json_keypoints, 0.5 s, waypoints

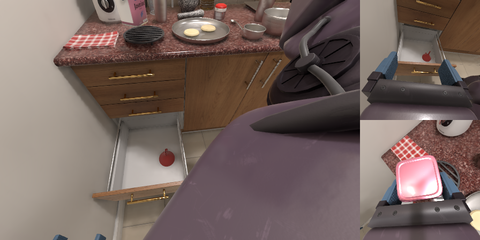R 796 -408 834, 77 15 -62, 19 -98 0, 81. L 494 150 475, 58 -75 -31, -78 -62 4, 94. Camera 333 -58 912, 35 -46 -81, -79 -61 0
{"right": {"points": [703.8, -426.0, 908.3, 786.9, -358.6, 834.1, 805.8, -458.0, 833.9]}, "left": {"points": [424.4, 240.2, 512.5, 449.9, 114.6, 477.5, 538.8, 185.8, 472.4]}}

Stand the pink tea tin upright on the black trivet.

{"right": {"points": [745.3, -470.4, 884.7, 840.3, -425.0, 811.3, 840.3, -516.3, 811.5]}, "left": {"points": [424.6, 240.1, 512.5, 450.1, 114.5, 477.5, 539.0, 185.7, 472.5]}}
